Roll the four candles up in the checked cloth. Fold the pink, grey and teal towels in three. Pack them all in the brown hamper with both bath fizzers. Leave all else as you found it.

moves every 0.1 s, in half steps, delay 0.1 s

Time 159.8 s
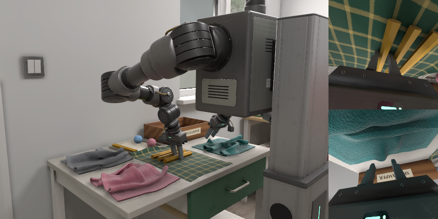C509 R560590612461582542427500432046e641559570 L516598545520596519430500571026e457514494

L499476497
L499472497
L499472497
L496476499
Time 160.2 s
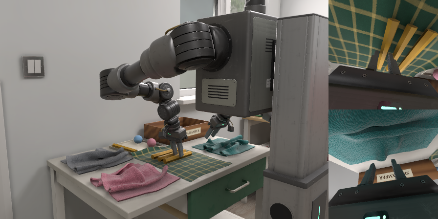C509 R560590612461582542427500432046e641559570 L516593544520596519430500571026e456512494

L494480504
L490482509
L485484516
L482486519
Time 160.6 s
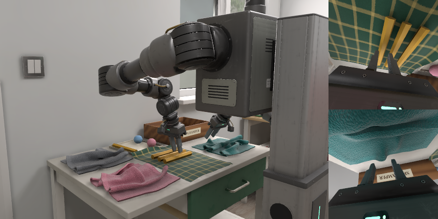C509 R560590612461582542427500432046e641559570 L515589546520596519430500571026e455509495

L482490517
L486492514
L493496508
hold
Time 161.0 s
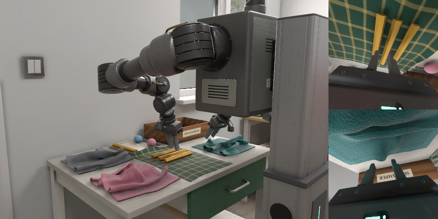C509 R560590612461582542427500432046e641559570 L511587549520596519430500571026e455507495

hold
L499502504502502501540
L495504507502502501540
L495506507500500500540
L495506507500500500540
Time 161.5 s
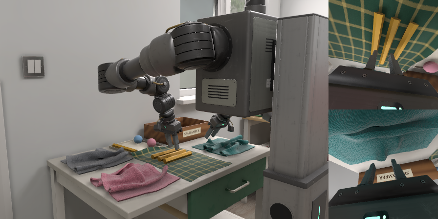C509 R560590612461582542427500432046e641559570 L511587550520596520431499572040e455507495

L495506507500500500540
L495506507499500502540
L495506507500500500527
L495506507
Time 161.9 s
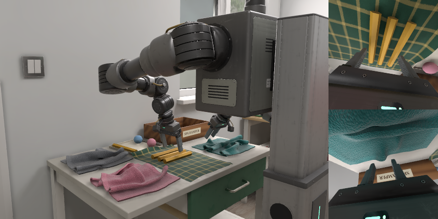C509 R560590612461582542427500432046e641559570 L510589551520596519431500572097e455507495

L496504505500500500500
hold
hold
hold
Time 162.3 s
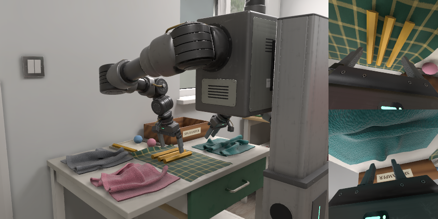C509 R560590612461582542427500432046e641559570 L509589552520596519431500572110e456508496

hold
L500502500
L500506500
L501510498
L501510498
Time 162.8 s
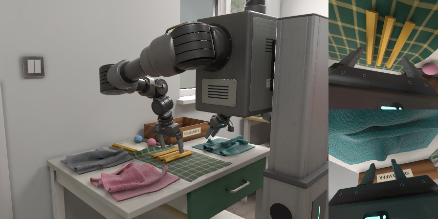C509 R560590612461582542427500432046e641559570 L509590552520596519431500572110e456508496

L500510500
L500510500
L500510500
L500510500
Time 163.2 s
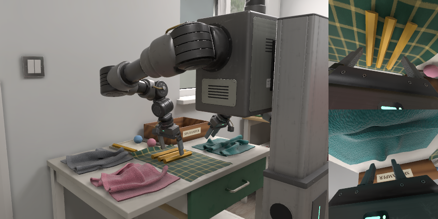C509 R560590612461582542427500432046e641559570 L509592552520596519431500572110e456509495

L500510500
L500512500
L502510501
L502510501
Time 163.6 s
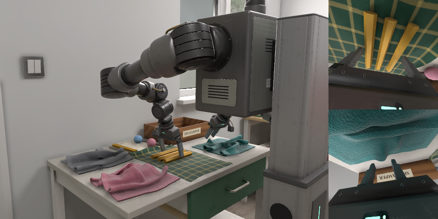C509 R560590612461582542427500432046e641559570 L509595552520596519431500572110e457511495

L500510500500498500500
L500510500
L500506500
L501504498
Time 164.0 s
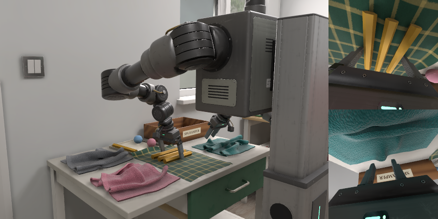C509 R560590612461582542427500432046e641559570 L509597552519596519430500571110e457512495

L501502498
hold
hold
L500500500500500500497
L500500500500500500496
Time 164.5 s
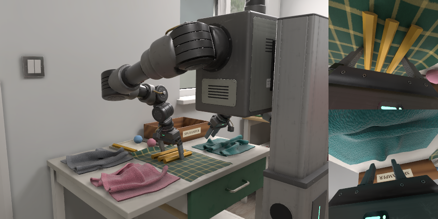C509 R560590612461582542427500432046e641559570 L509597552519596519430500571110e457513495

hold
L500500500500500500497
hold
L500498500500500500497
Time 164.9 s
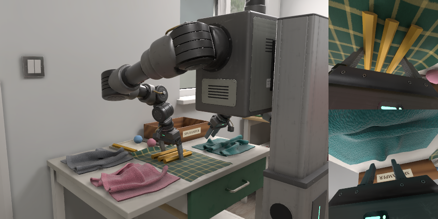C509 R560590612461582542427500432046e641559570 L509597552519596519430500571103e457513495

hold
L500500500500500500497
hold
L500500500500500500497
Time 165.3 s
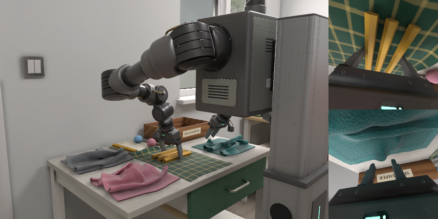C509 R560590612461582542427500432046e641559570 L509597552519596519430500571097e457513495

hold
L500500500500500500497
hold
L501500498500500500497
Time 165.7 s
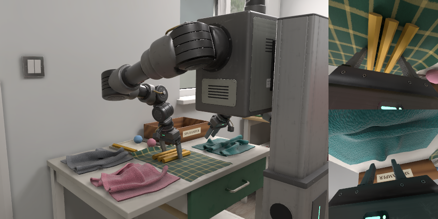C509 R560590612461582542427500432046e641559570 L509597552519596519430500571091e457513495

hold
L500500500500500500497
hold
L500500500500500500497
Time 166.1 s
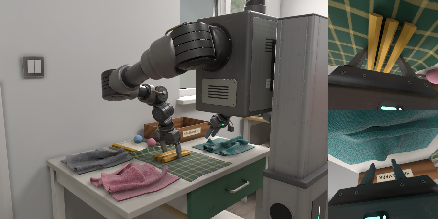C509 R560590612461582542427500432046e641559570 L509597552519596519430500571085e457513495

hold
L500498500500500500497
hold
L500500500500500500497
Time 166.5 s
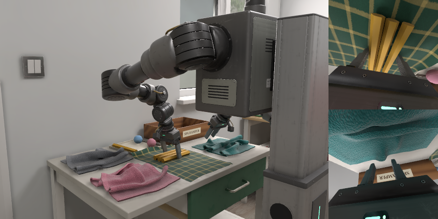C509 R560590612461582542427500432046e641559570 L509597552519596519430500571079e458513495

hold
L500500500500500500497
hold
L500500500500500500497
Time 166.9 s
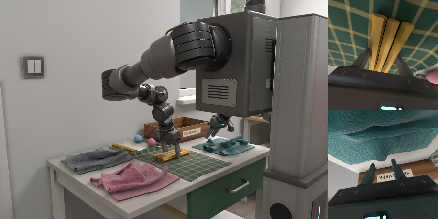C509 R560590612461582542427500432046e641559570 L509597552519596519430500571073e458513495

hold
L501500498500500500497
hold
hold
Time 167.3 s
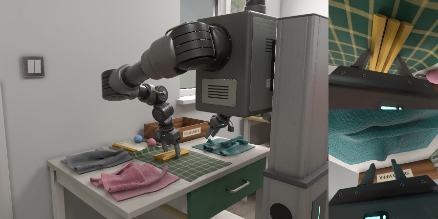C509 R560590612461582542427500432046e641559570 L510597552519596519430500571068e458513495

hold
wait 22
L500500500500500500514
hold
hold
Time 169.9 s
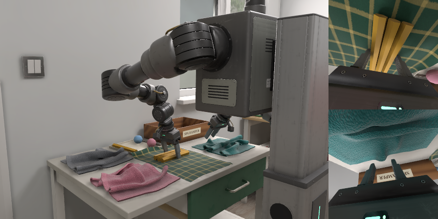C509 R560590612461582542427500432046e641559570 L510597552519596519430500571068e458513495

hold
hold
hold
hold
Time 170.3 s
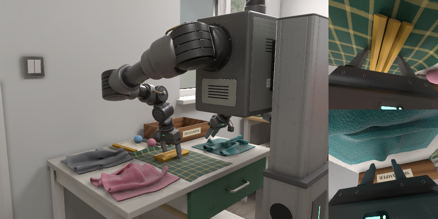C509 R560590612461582542427500432046e641559570 L510597552519596519430500571082e458513495

hold
L498484499
L497468497e487474499
L495460496501502498500e486468498
L495464496
L496476499
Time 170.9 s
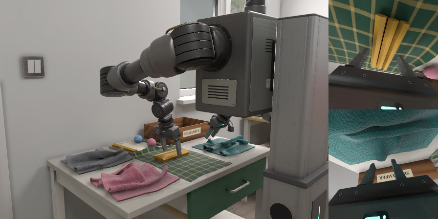C509 R560590612461582542427500432046e641559570 L509592552520596519430500572082e456509495

hold
hold
hold
L492496503500492500460
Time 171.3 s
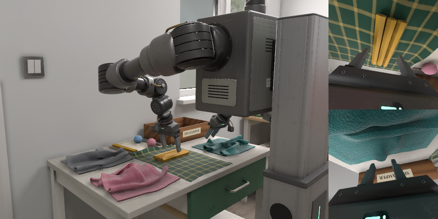C509 R560590612461582542427500432046e641559569 L509589552520596519431500572082e455507495

L484490508500484500460
L474484516500474500460
L468480521500468500460
L463480522499464502473
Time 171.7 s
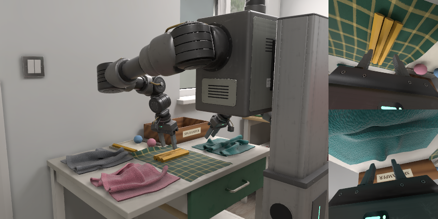C509 R560590612461582542427500432046e641559569 L505587554518596522422500562050e454506494

L461480521499464502500
L461484521500466500500
L460488518500466500500
L458494518500464500500
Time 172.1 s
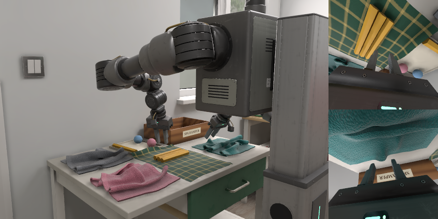C509 R560590612461582542427500432046e641559569 L497583558511596525409500541030e453504494

L458496518500464500500
L459500516500462500500
L457500515501462503500
L454500512501460503500
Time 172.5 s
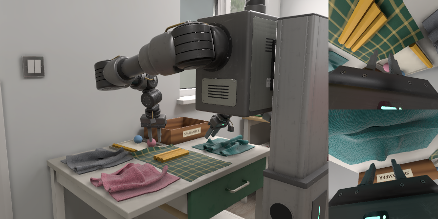C509 R560590612461582542427500432046e641559569 L488583562504596527401500515030e453504494

L452500511500460500500e499494502
L451500510500460500500
L452500511500460500500
L453500509500460500500
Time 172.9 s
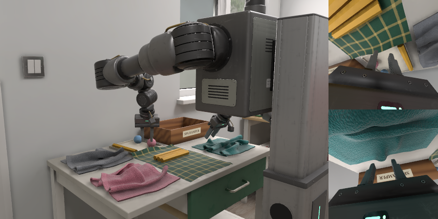C509 R560590612461582542427500432046e641559570 L478583564496596527401500487030e453503494

L453500509500460500500
L453500509500462500500
L453500509500464500500
L455498510500466500500
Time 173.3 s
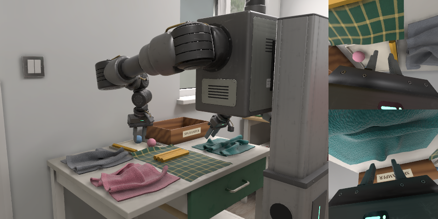C509 R560590612461582542427500432046e641559570 L469583566489596525409500460030e453504495

L457498511501466503500
L461500512501468503500
L464500514500472500500
L467502517500474500500
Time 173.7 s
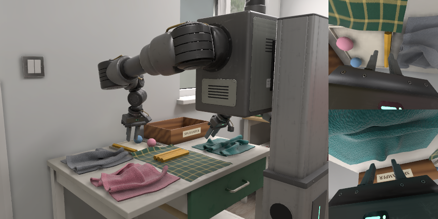C509 R560590612461582542427500432046e641559570 L460583569483596522421500439030e455504497

L469504518500478500500
L471518518500480500500
L475530520500482500500
L481532516499488502500
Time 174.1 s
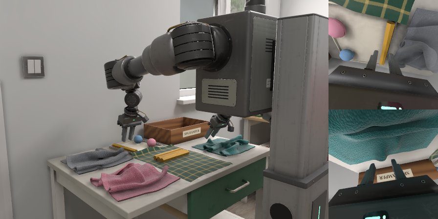C509 R560590612461582542427500432046e641559570 L454585572481596518431500427030e460504501

L487526512501492503500
L493514506502496501500
hold
hold
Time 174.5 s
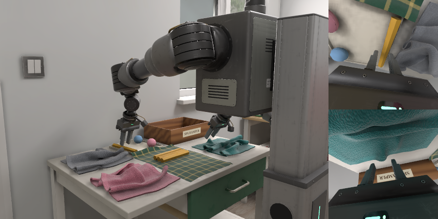C509 R560590612461582542427500432046e641559570 L451590574479596517435500424030e465506504

hold
hold
L499506502
L499512502
L501512503
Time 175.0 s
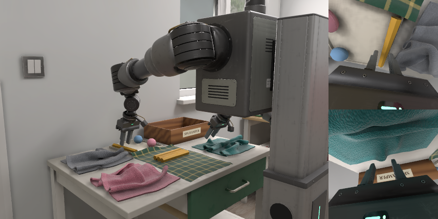C509 R560590612461582542427500432046e641559570 L451590575479596518435500424030e465506504

L503506503
L506502507
L508500507
L510500508
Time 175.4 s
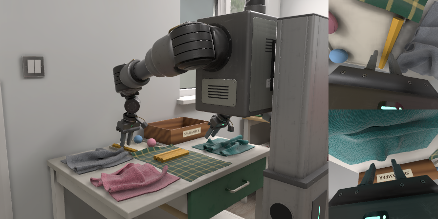C509 R560590612461582542427500432046e641559570 L452592575479596518435500424030e467507505

L510502508
hold
L504502501
L499504497
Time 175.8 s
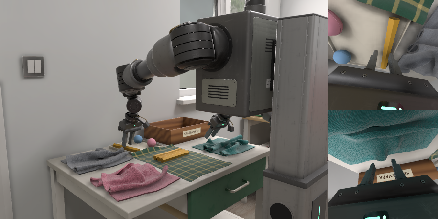C509 R560590612461582542427500432046e641559570 L454592577479596518435500424030e470507507

L495504496
L495504496
hold
hold
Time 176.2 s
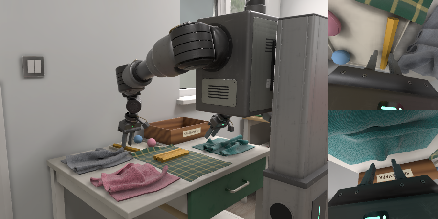C509 R560590612461582542427500432046e641559570 L453592576479596518435500424030e469508506

hold
hold
L498500499
L498502499
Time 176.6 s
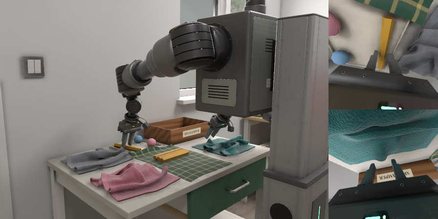C509 R560590612461582542427500432046e641559570 L453592576479596518435500424030e469508506

L500504500
L500508500
L500510500
L499510497
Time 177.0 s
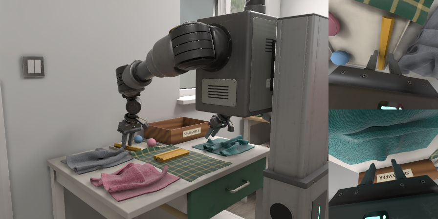C509 R560590612461582542427500432046e641559570 L453593576479596518435500424030e469508506

L501510498
L501510498
L500510500
L500510500
